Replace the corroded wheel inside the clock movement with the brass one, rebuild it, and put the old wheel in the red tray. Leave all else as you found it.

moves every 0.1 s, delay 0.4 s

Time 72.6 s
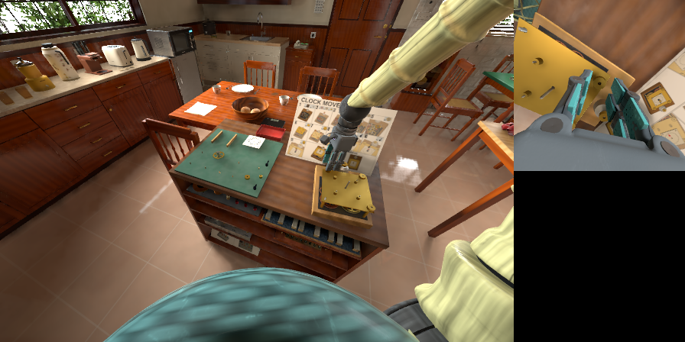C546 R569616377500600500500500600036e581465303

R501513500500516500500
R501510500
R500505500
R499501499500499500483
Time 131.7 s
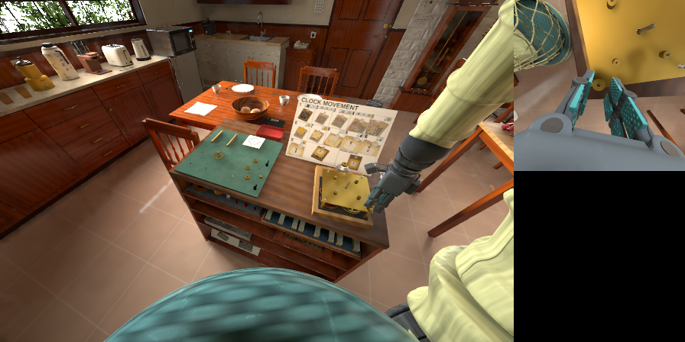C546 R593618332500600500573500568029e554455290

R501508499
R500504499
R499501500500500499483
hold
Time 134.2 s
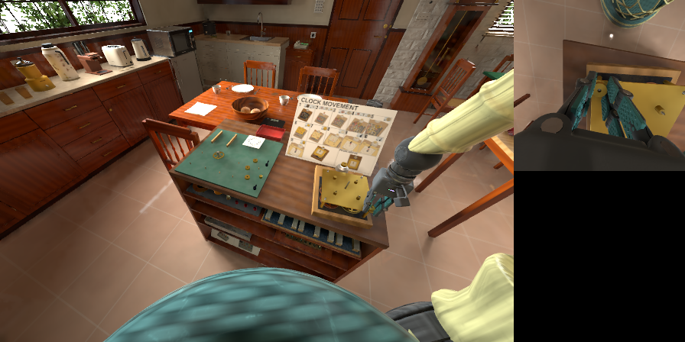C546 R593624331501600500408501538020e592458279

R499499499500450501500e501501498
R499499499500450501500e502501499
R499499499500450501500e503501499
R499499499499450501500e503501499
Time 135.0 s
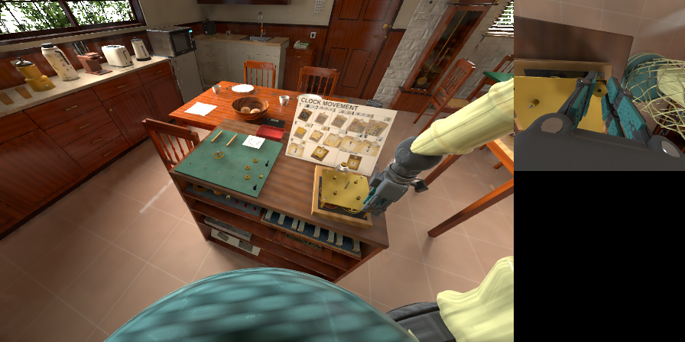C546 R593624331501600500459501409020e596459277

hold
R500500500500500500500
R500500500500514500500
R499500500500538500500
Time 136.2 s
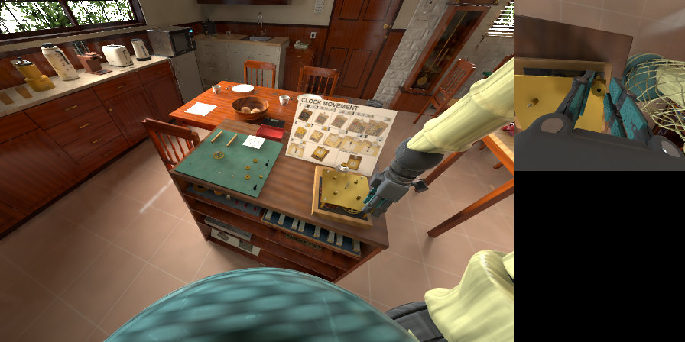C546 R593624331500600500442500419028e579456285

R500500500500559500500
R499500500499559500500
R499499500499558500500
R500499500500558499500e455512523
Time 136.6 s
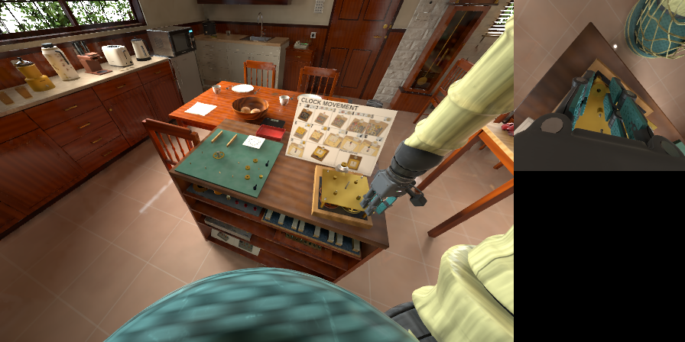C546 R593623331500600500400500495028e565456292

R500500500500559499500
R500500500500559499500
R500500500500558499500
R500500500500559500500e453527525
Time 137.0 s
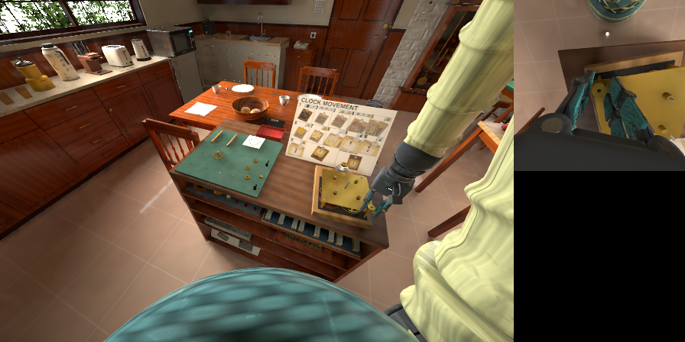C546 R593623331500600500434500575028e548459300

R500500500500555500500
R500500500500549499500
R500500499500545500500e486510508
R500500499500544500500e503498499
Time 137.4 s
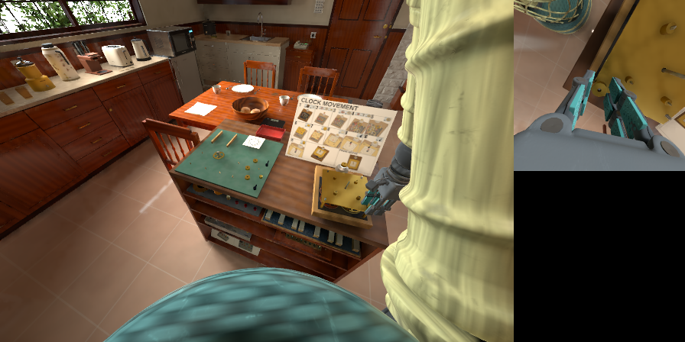C546 R593624331500600500517500598028e527467311

R501500499500543500500e504496498
R500500500500539500484e500500500
R499500500500524500500
R499499500
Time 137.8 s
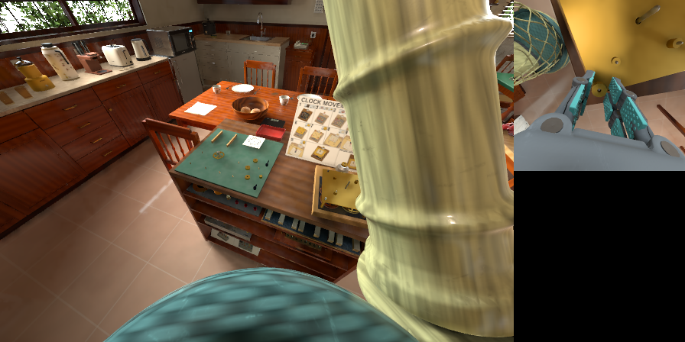C546 R593623331500600500581500558028e514476318

hold
hold
hold
R500499500500475500500
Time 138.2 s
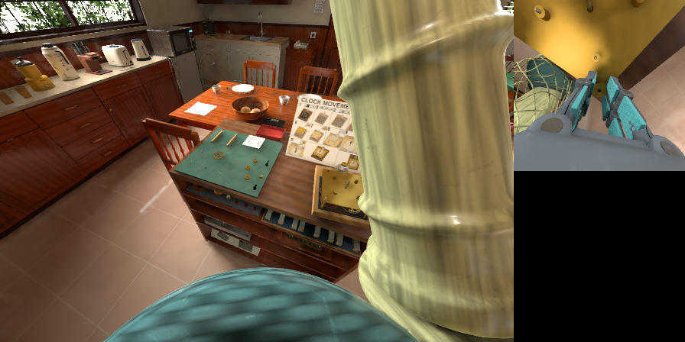C546 R593623331500600500600500509021e515476318

R500499500500450500500
R500499499500441501500
R500499499500440501500
R500499499500440501500
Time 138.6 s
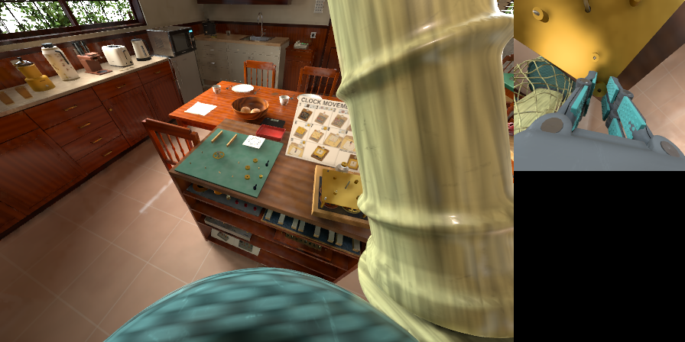C546 R593623331500600500599500513020e514476318

R500499499500441502500
R500499500500441502500
R499499499500441502500
R499499499500441501500
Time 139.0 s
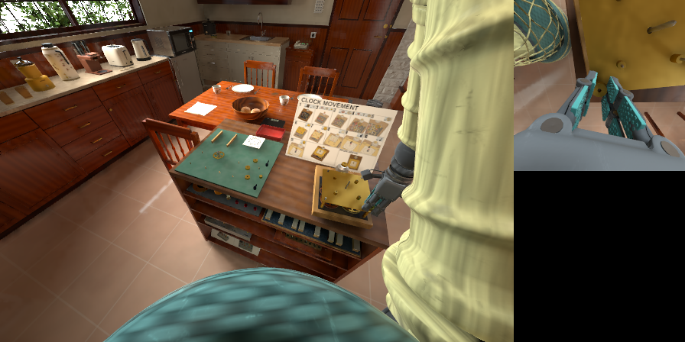C546 R593623331501600500553500585020e531465308

R499499499500441501500
R499499499500442502500
R499499499499441502500
R499499499500441501500
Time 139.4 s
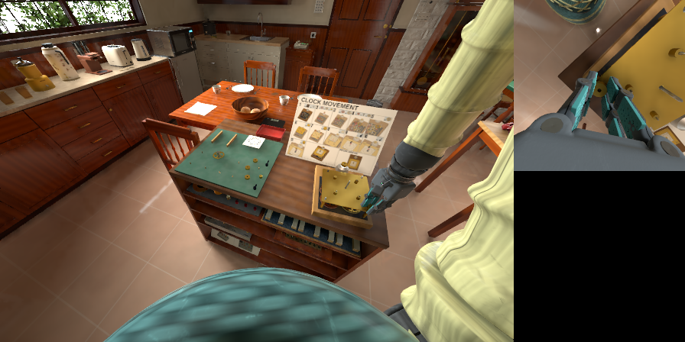C546 R593623331501600500467500594020e551458298

R499499499500441501500
R499499499500441501500
R499499499500441502500
R499499499500441502500
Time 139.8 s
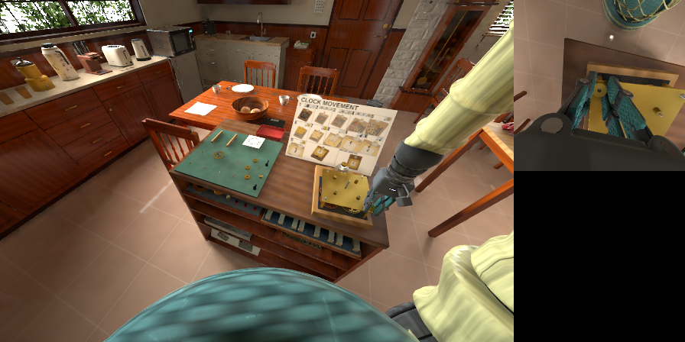C546 R593623331501600500406501533020e567456290

R499500499500442502500
R499500499500444501500e539507483
R499500499500448501510e525505489
R499500499499465502508e511503495
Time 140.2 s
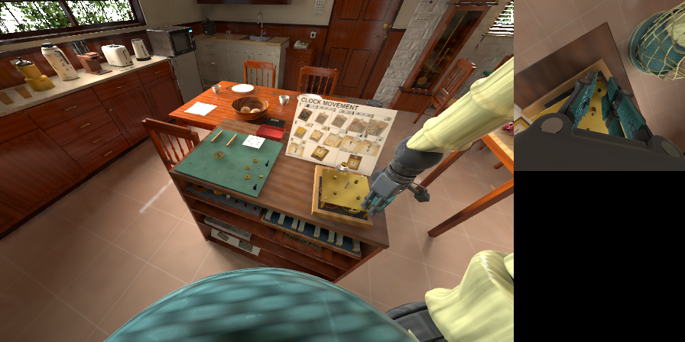C546 R593623331501600500415501447020e581456283

R499500500499485501500
hold
R500499500500501500500
R500499499500519500500
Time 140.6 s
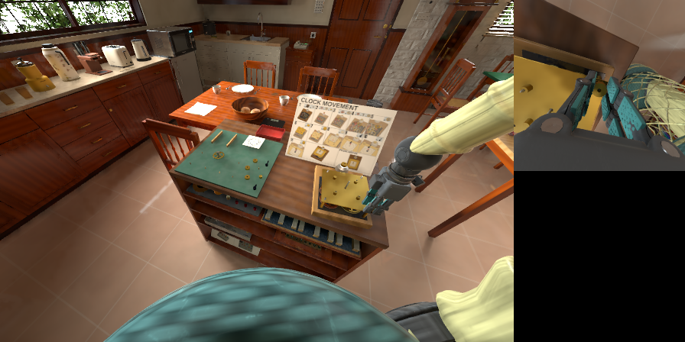C546 R593623331501600500480500402028e595459277

R500500499500543500500
R499500500500556500500
R499499501500559499500
R500499500500559499500
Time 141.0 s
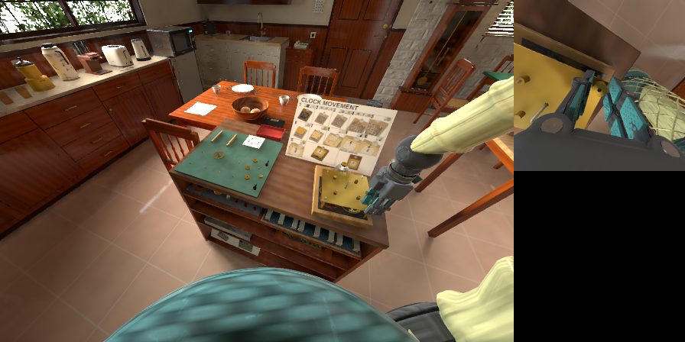C546 R593623331500600500482500402028e595459277

R500500499500559499500
R499500500500558500500
R500500500500559500500
R500499500500559499500
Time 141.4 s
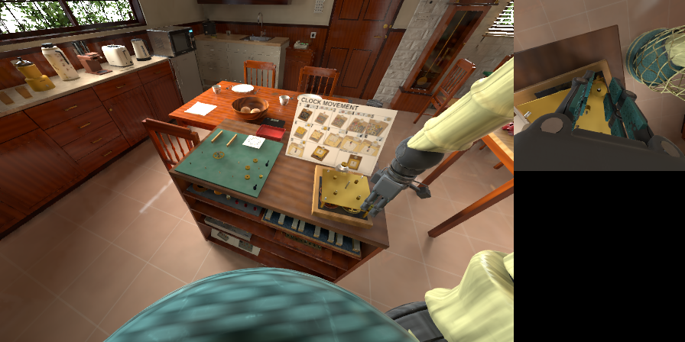C546 R593623331500600500415500447028e581456283

R500499500500558499500
R499499500500558500500
R500500500500558500500
R501500500500559500500
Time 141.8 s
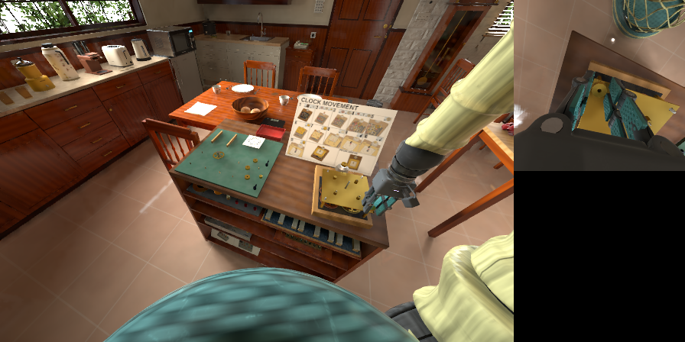C546 R593623331500600500406500534028e567456290

R499500500500559500500
R499500500500559499500
R500500500500559499500e448522528
R500500500500559500500
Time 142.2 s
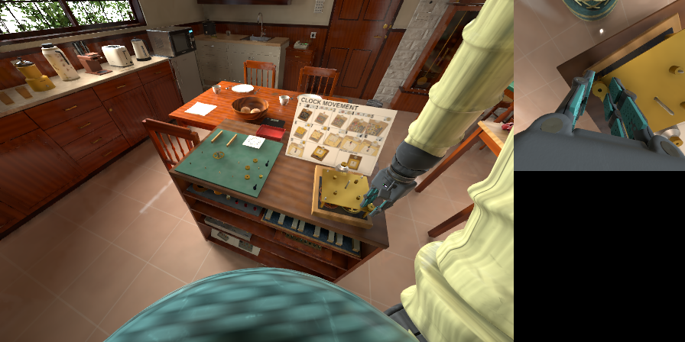C546 R593623331500600500467500594028e551458298

R500500500500558500500
R500500500500554500500
R500499500500548500500e477516513
R500499500500544499500e489508506
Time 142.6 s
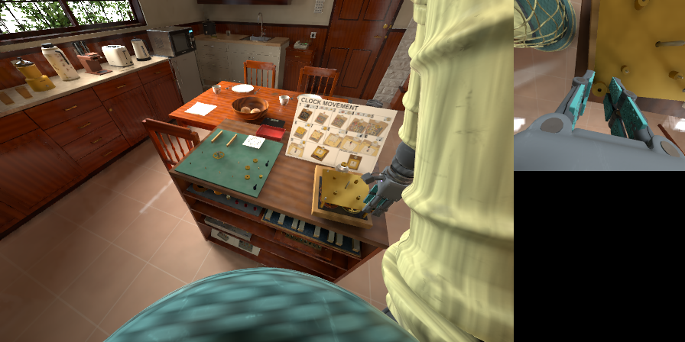C546 R593623331500600500554500584028e531465308

R500500499500543500500e499501501
R500500499500544500500e504497498
R500500500500537500484e499501500
R500500500500520500500
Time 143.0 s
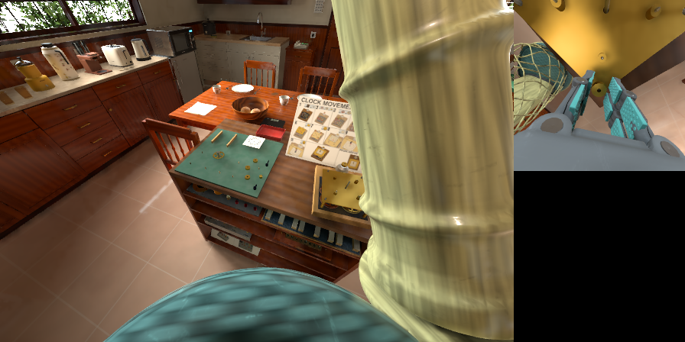C546 R593623331500600500598500522028e515475317

R499500500
hold
hold
hold
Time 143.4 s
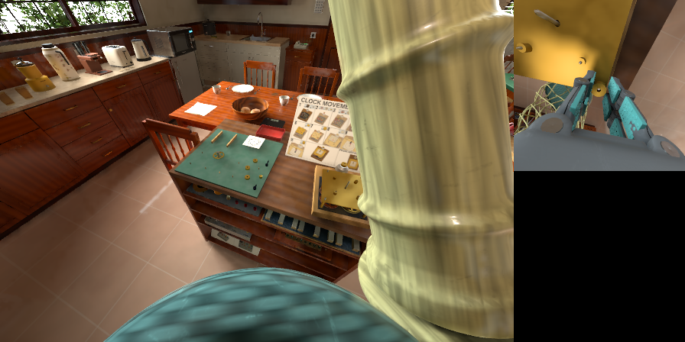C546 R593623331500600500594500465021e514476318

R500500500500475500500
R500500499500450500500
R500500499500441501500
R500500499500440501500
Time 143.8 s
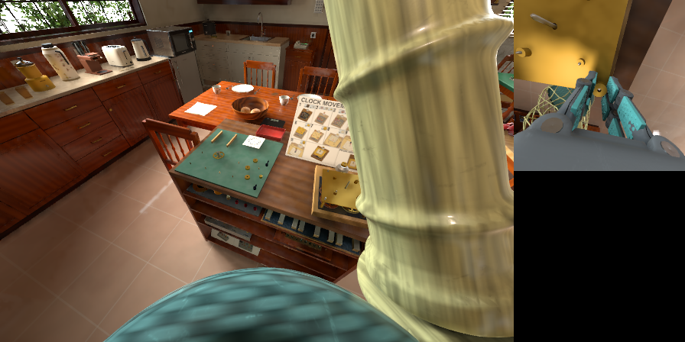C546 R593623331500600500593500463020e513476318

R500500499500440501500
R500500499500440501500
R500500499500441502500
R500500499500441502500
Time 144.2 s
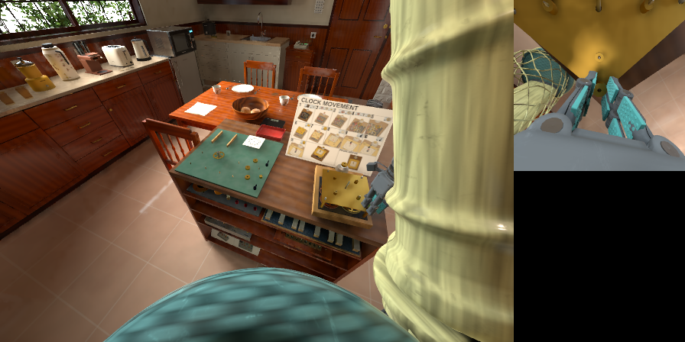C546 R593623331501600500595499531020e525468312

R500500499500440502500
R499500499499440501500
R499500499499441501500
R499500499500441501500
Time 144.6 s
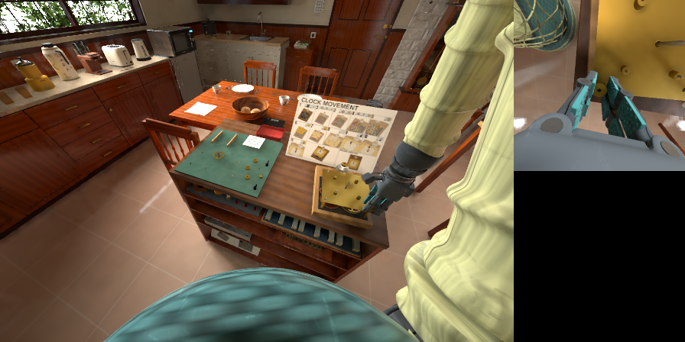C546 R593623331501600500534500594020e545460301

R500500499500441502500
R500500499499441502500
R499500499500442501500
R499500499500441501500
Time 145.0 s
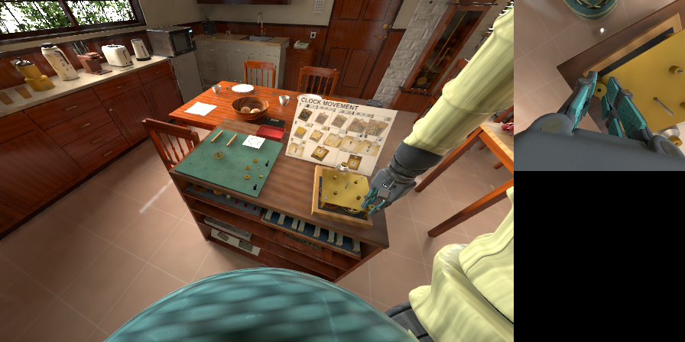C546 R593623331501600500447501585020e561456292

R499500499500441501500e543505480
R499500499500442502500
R499500499500445502500e542508481
R499500499500447502500e525505489
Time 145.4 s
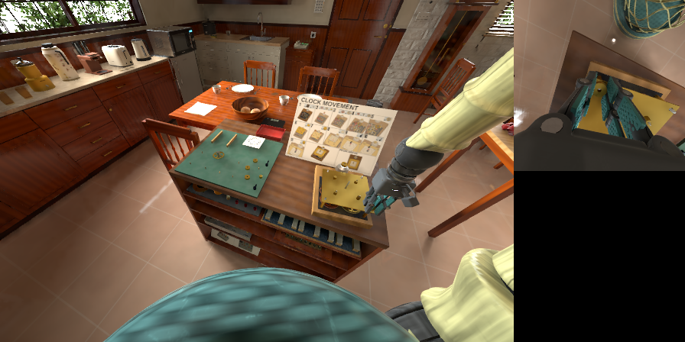C546 R593623331501600500401501512020e576456285

R499500499500449501500e511503495
R499500499500450501500e505501498
R499500499500459501510e502501500
R499500499499479500508
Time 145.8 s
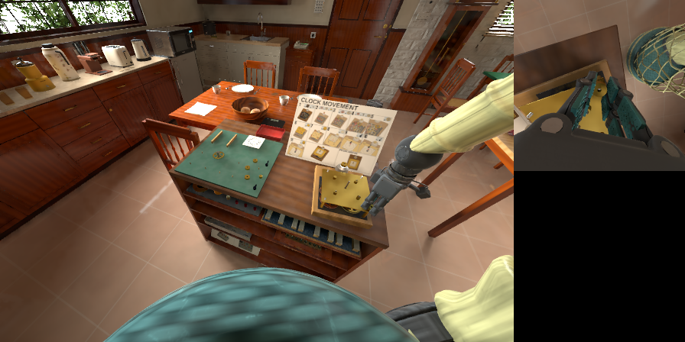C546 R593623332501600500427501432020e592458278

R499500499499495500500
hold
hold
hold
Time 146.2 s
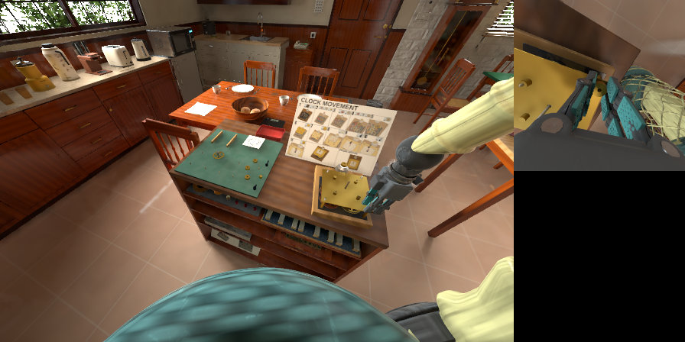C546 R593623331500600500484500401020e595458276

R500500501500511500500
R500500500500535500500
R499499500500553500500
R499499500500559499500
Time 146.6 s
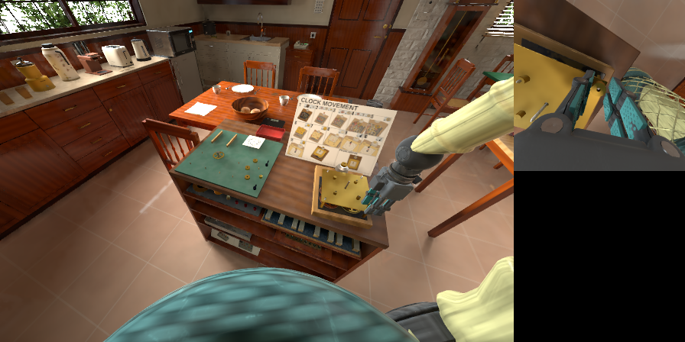C546 R593623331500600500485500401028e595459277

R500499500500559499500
R500500500500559499500
R500500500500558500500
R500499500500559500500
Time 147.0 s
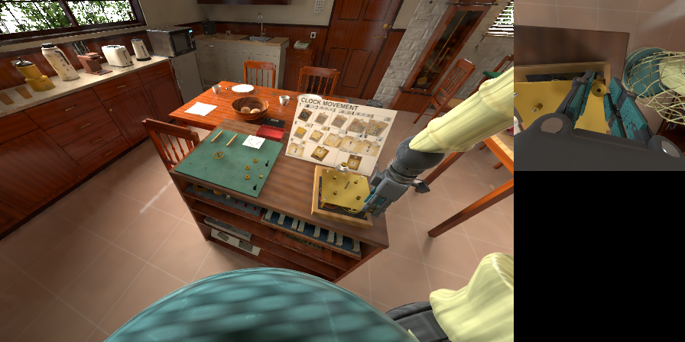C546 R593623331500600500434500425028e587457280

R500499500500559500500
R499500500500559499500
R500500500499558499500
R500500500500558500500e459508521
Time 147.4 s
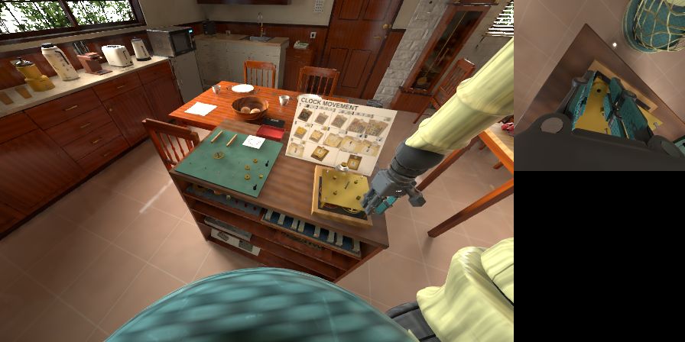C546 R593623331500600500400500505028e571456288

R499500500500559500500
R499499499500559500500
R500499500500558499500
R500500500500559499500
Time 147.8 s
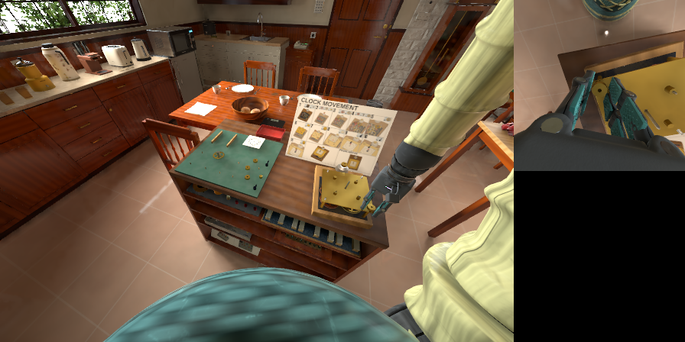C546 R593623331500600500442501581028e556457295

R500500500500559500500
R500500500500558500500
R500500500500556500500
R500500500500550499500e478516513
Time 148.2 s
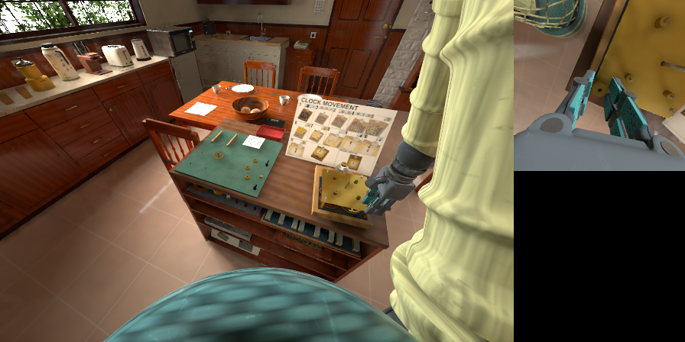C546 R593623331500600500527500596028e536463305

R500500500500545499500e491507505
R500500499500543500500e499501501
R500500499500543500500e503498498
R500500500500541500484e501499499
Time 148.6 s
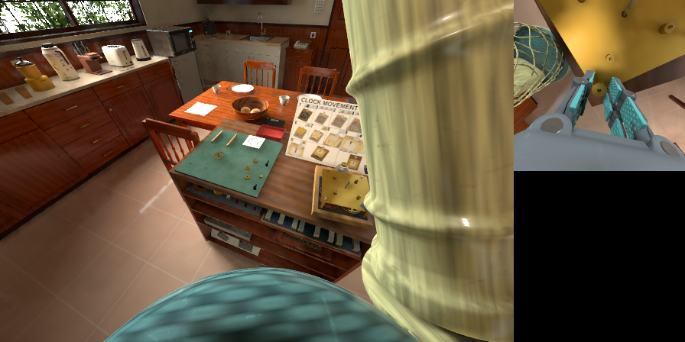C546 R593623331500600500591500542028e517474316

R499500500500526500500e500500500
hold
hold
R500499500
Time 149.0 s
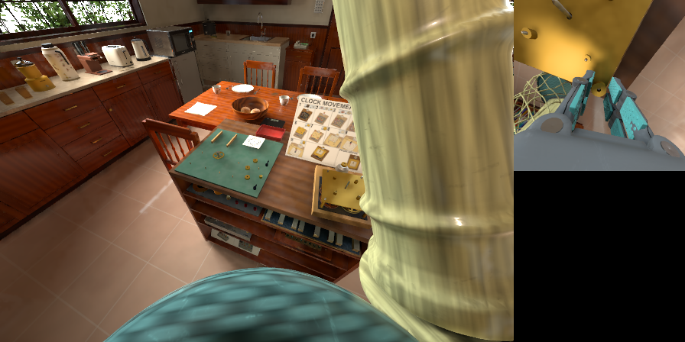C546 R593623331500600500597500477028e515475317

hold
hold
R500499500500475500500
R500499500500450500500
R500499499500441501500
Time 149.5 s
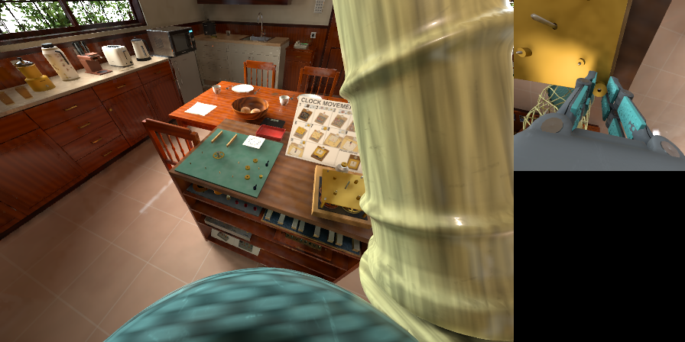C546 R593623331500600500593500463021e515475317

R500499499500441501500
R500499499500441501500
R500499499500440502500
R500499500500441502500
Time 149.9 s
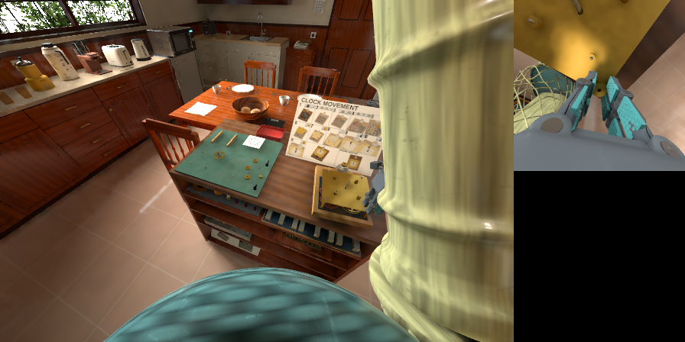C546 R593623331501600500599499510020e522470313

R499499500500441502500
R499499499500441502500
R499499499500442502500
R499500499500441502500
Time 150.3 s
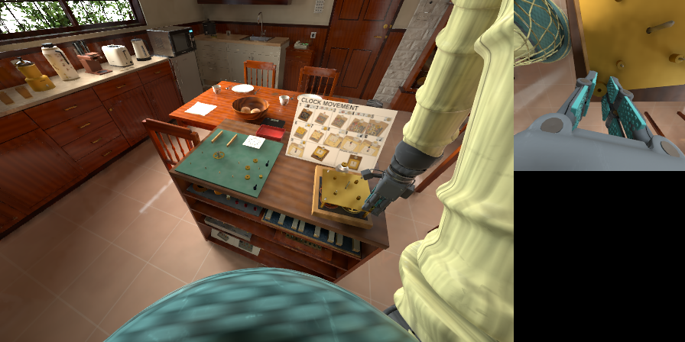C546 R593623331501600500554500584020e541461302

R499500499500441501500
R499500499500442501500
R499500499500442501500
R499500499500441501500
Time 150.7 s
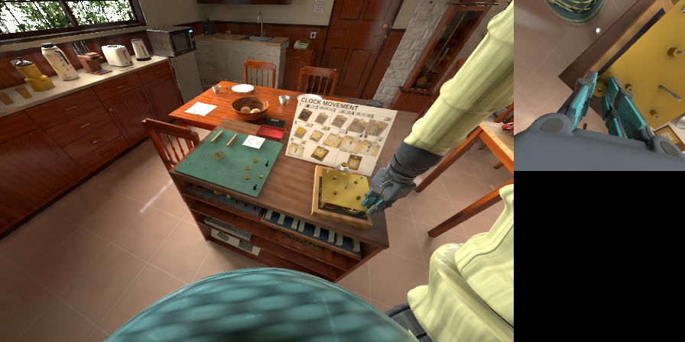C546 R593623331501600500467500595020e559456293

R499500499499441501500
R499500499499441501500
R499500499499442502500e547508479
R499500499500444502500e538508483
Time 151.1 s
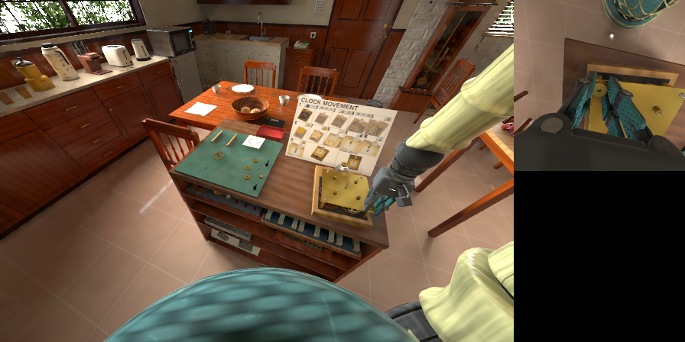C546 R593623331501600501406501534020e574455286

R499500499500447502500e519504491
R499500499500449501500e508502497
R499500500500449501500e503501499
R499500499500459501510e502501499
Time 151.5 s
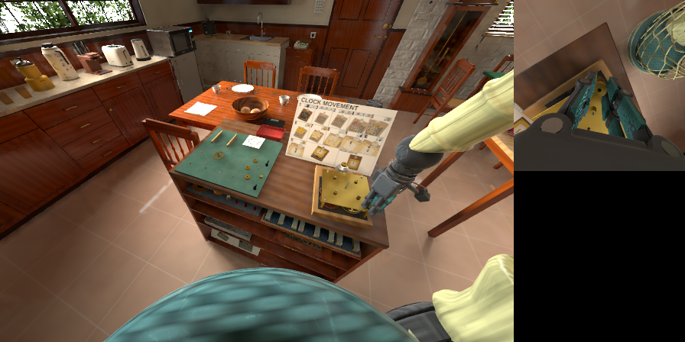C546 R593623331501600500415501448020e590457279

R499500499500479500508
hold
hold
R500499500499512500500
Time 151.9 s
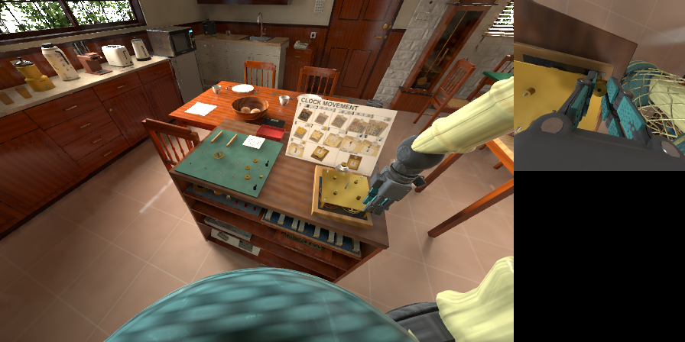C546 R593623331500600500475500403020e594458277

R500499500499535500500
R499500500500552500500
R499500500500559499500
R500499500500559499500
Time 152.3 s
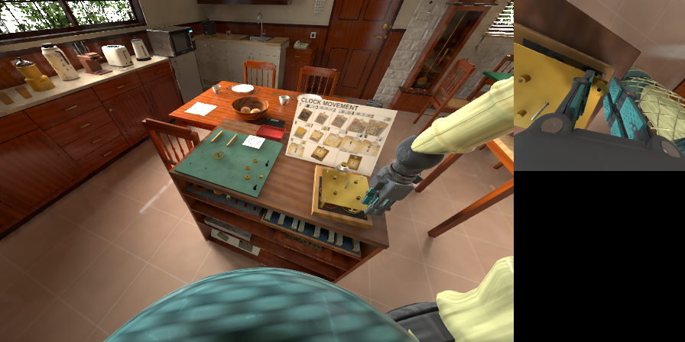C546 R593623331500600500483500401028e594458276

R500499500500559499500
R500500500500559500500
R500500500500559500500
R500499500500559499500
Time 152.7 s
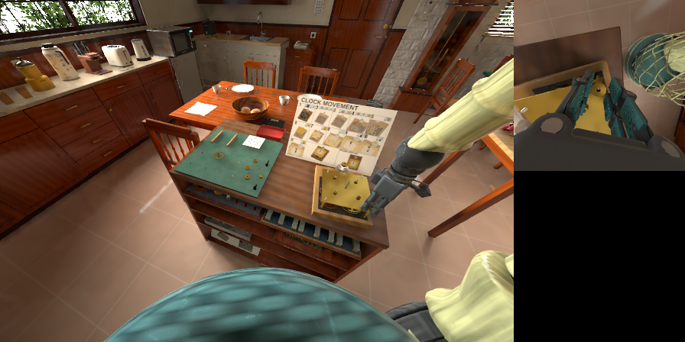C546 R593623331500600500419500441028e582456282

R499499500500559499500
R499500500500559500500
R500500500500558500500e460508522
R501500500500559499500
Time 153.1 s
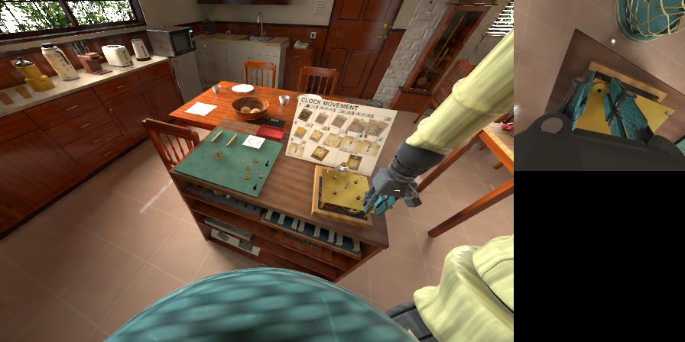C546 R593623331500600500404500527028e567456289

R499500500500559499500
R499499500500558500500
R500499500500558500500
R500500500500559500500
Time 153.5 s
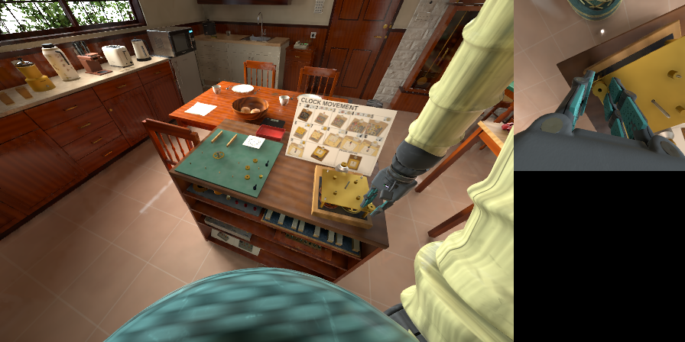C546 R593623331500600500461500592028e550458298

R500500500500559500500
R500500500500556499500
R500500500500550499500e478516512
R500500499500545500500e496503502
